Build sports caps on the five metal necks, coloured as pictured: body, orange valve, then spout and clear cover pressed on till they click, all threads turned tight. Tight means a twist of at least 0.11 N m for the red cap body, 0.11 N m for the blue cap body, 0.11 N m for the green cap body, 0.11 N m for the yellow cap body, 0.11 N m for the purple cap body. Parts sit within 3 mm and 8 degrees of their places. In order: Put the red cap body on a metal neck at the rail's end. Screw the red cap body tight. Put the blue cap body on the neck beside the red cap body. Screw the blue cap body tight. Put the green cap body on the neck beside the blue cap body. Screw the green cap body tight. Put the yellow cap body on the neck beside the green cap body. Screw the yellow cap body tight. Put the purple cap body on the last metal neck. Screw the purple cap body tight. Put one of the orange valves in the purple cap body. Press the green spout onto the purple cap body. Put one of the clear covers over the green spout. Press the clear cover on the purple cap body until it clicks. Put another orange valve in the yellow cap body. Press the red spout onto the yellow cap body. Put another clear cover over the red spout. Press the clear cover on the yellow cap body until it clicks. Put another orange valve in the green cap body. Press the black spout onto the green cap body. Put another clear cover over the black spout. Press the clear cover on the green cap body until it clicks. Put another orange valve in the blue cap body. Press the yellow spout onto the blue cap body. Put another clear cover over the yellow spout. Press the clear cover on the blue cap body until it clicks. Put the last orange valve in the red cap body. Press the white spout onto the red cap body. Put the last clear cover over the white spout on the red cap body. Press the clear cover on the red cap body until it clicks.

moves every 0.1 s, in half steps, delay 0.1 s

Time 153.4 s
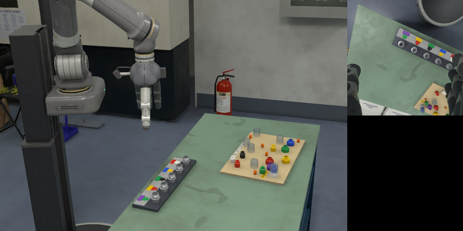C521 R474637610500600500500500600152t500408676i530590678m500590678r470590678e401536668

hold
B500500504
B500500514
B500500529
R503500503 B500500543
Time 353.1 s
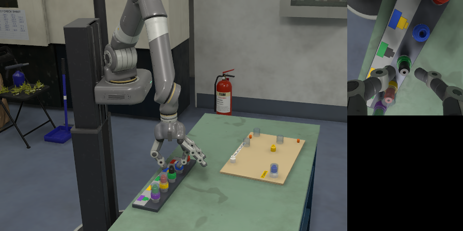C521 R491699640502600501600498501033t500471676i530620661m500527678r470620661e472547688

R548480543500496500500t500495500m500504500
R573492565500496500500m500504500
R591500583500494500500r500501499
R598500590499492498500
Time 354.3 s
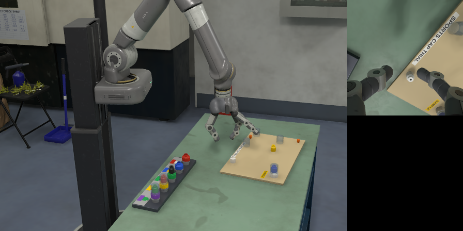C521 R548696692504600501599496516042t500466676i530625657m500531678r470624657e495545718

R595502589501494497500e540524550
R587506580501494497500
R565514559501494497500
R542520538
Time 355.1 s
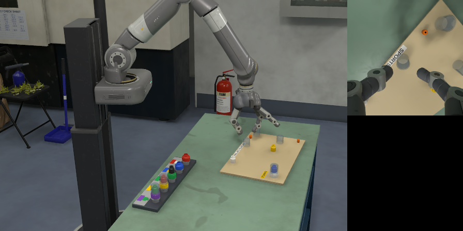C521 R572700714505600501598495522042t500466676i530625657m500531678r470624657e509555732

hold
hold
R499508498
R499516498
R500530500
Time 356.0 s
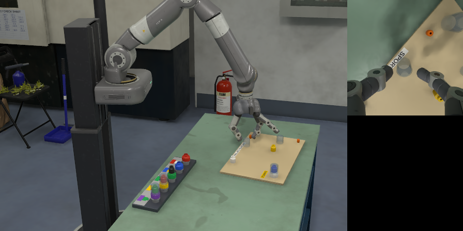C521 R572708713505600501598495522042t500466676i530625657m500531678r470624657e513559730

R500510500t500506500m500495500
R500506500t500506500m500495500
Rt500505500m500495500
Rt500505500m500495500
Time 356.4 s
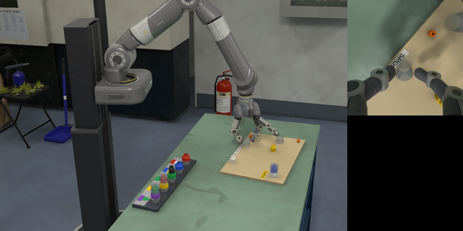C521 R572711713505600501597495522031t500472676i530625657m500526678r470624657e514561730

Rt500501500m500499500
R500502500t500504499i500498501m500494498r500498502
Rt500507497i500494505m500489496r500493506
Rt500509497i500493506m500486495
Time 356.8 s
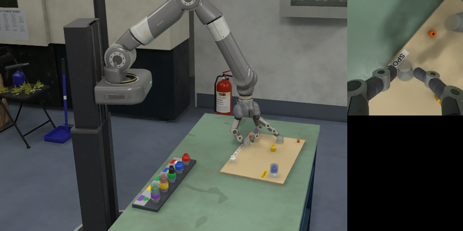C521 R572711713505600501597495522027t500474676i530624658m500525678r470624657e514561730

Ri500492506r500492506
Rt500509497i500492506m500486496r500492506
Ri500492506r500492506
Ri500492505r500492505
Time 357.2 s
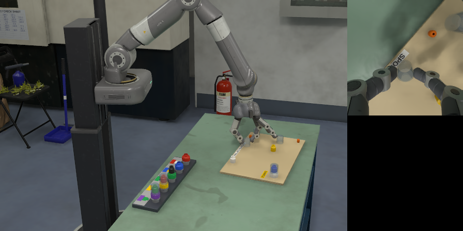C521 R572711713505600501597495522025t500475676i530615665m500523678r470615665e514561730

Ri500492505r500492505
R500498500i500492505r500492505
R500486500i500492505r500492505
R497472499i500492504r500493504
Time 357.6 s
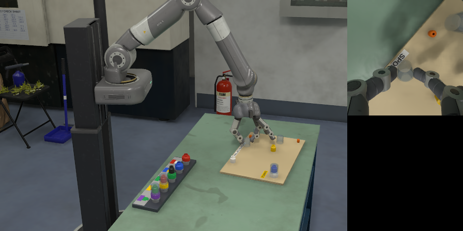C521 R572711713505600501597495522025t500475676i530605671m500523678r470605671e514561730

R486448490
R473430475
R447422448i500497501r500498501
R423428428
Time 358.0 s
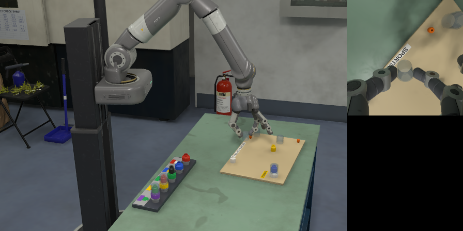C521 R569701711506600501597494522025t500475676i530597675m500523678r470599675e507554730

R407450414
R399474409501500502500
R397490406
R399498405501500502500
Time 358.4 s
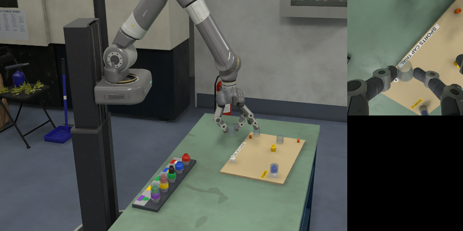C521 R550689693506600501597494522025t500475676i530595676m500523678r470598676e492543721

R400500407
R398502408
R398500408
R398500408501500502500e464498457
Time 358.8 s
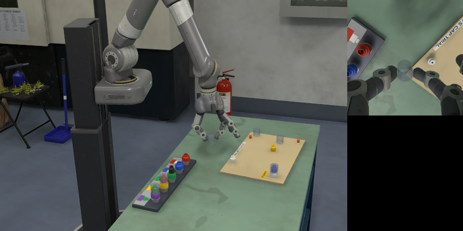C521 R528689673506600502597494522025t500475676i530595676m500523678r470598676e481539710

R398500408
R400502407
R404502413
R415502423
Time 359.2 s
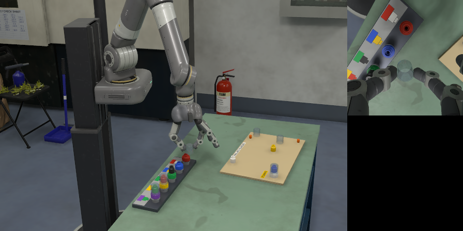C521 R505689652506600503597494522025t500475676i530595676m500523678r470598676e472539700

R439506443
R462510465
R483508484
R497504495
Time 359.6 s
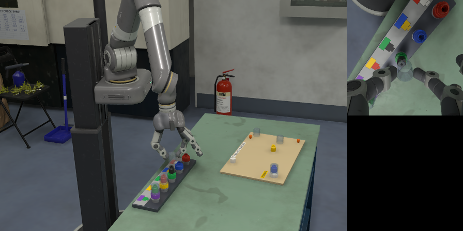C521 R491690640506600503597494522025t500475676i530595676m500523678r470598676e467542692

hold
R501500502
hold
hold
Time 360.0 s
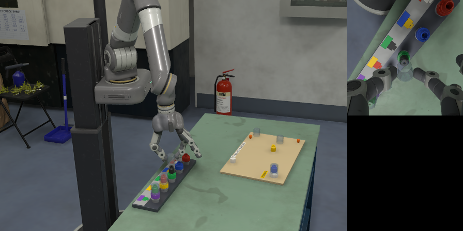C521 R491691639505600503597494522025t500475676i530595676m500523678r470598676e467542692

R500506500
R500516500
R500526500
R500534500
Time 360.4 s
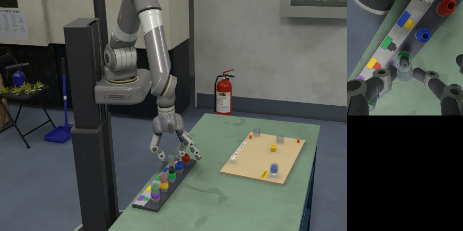C521 R491693639505600503597494522025t500475676i530595676m500523678r470598676e467543691

R500534500
R500530500
R500522500501500497500
R500516500t500506498m500490497
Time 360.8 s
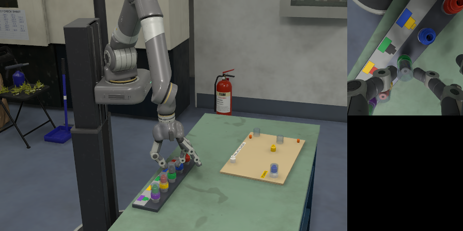C521 R491700639505600503597494522025t500475676i530595676m500523678r470598676e469546686

R500510500t500502499m500496499
R501506502t500499500m500501500
Rt500498500m500502500
R500500500t500497500m500503500
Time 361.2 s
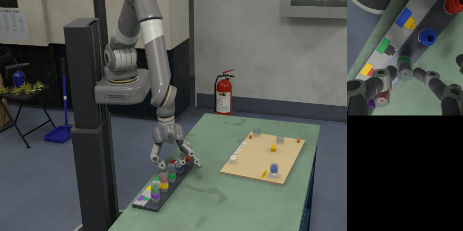C521 R491702639506600503597493522027t500474676i530595676m500525678r470598676e469548684

R500494500t500496500m500504500
R500486500498500501500t500496500
R501476502498500504500i500511494r500510494
R503470505496500505500t500504500i500529481m500496500r500527481
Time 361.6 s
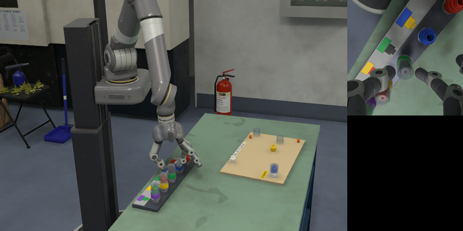C521 R491700639506600502597494522035t500470676i530595676m500528678r470598675e469547685

R502476503
R503484501m500495500
Rt500504500m500495500
R499498498t500504500m500495500
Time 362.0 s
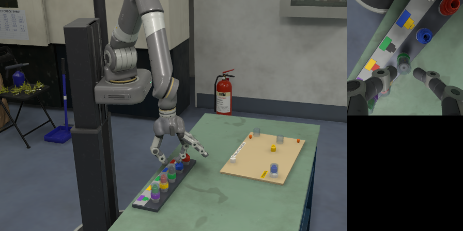C521 R491695639504600501597496522027t500474676i530623658m500524678r470623658e469544690

R500502500t500504500m500495500
R500506500t500504500m500495500
R500514500t500504500m500495500
R500518500t500504500m500495500
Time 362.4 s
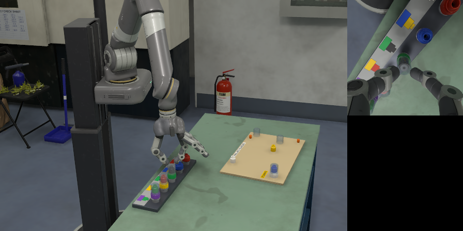C521 R491696639504600501597496522016t500479676i530624657m500518678r470624657e469544690

R500520500t500504500m500495500
R500522500t500501500i500500501m500496499r500499501
R501526502t500503499i500497503m500493497r500497503
R501528502i500494505r500495504
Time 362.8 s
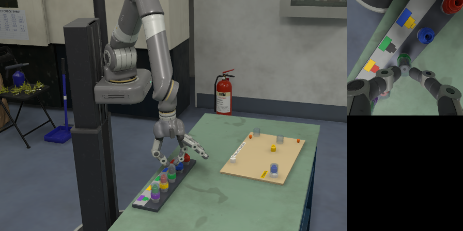C521 R491698639504600500597496522013t500481675i530624657m500517678r470624657e470545688

Ri500493506r500493506
R503516501t500502500m500494499r500495504
R503498501t500501500i500501499m500498500r500501499
R501482502t500499500i500505496m500501500r500505496
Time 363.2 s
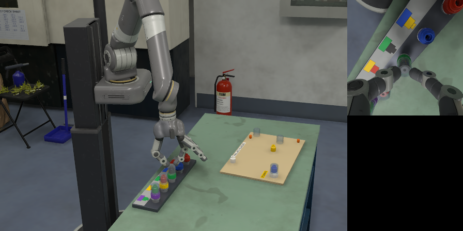C521 R491698639504600501597496522014t500481674i530618663m500517677r470618663e470546688

R500480500t500498500i500505496m500502500
Rt500497500i500503497m500504500
Rt500497501i500501499m500504501r500502498
Rt500497501i500502498m500503501
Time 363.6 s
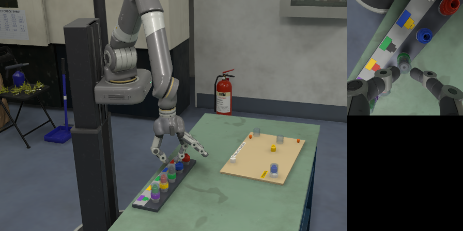C521 R491695639504600501597496522018t500478675i530622659m500519677r470623659e469544690

R500498500m500502501r500502499
R500490500
R502484503t500498500m500501500
R513488513500506500500
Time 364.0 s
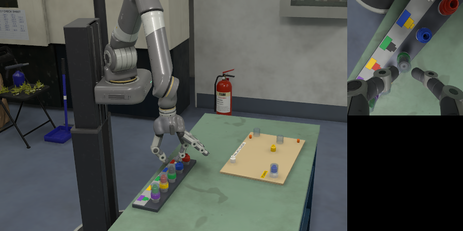C521 R491694639504600501597496522022t500477675i530624657m500521678r470625657e469543691

R528496530501512502500m500501500
R554500556501520502500
R574500579500528500500e548492555
R588498594500534500500e555494567
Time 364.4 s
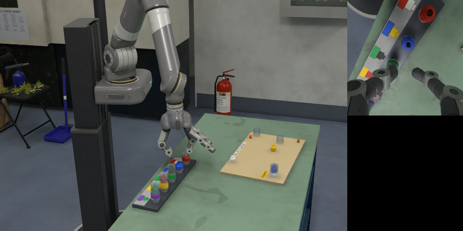C521 R500693648503600501599496510024t500475675i530624657m500522678r470625657e472542696

R595500601501536502500e552496569
R595500601501536502500e550500570
R595500601501536502500
R596500603500538500500
